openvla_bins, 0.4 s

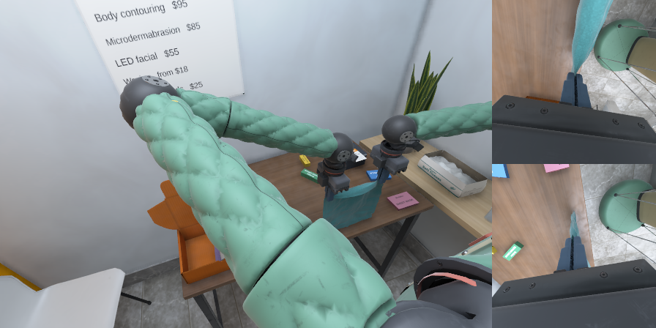R 487 55 838, 12 76 63, 30 58 -76, 2. L 287 113 804, 12 77 63, 29 58 -76, 2. Base. Camera 856, -12 -76 -64

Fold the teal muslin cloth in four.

122 128 162 128 128 128 13 122 129 161 128 128 128 0 128 128 128
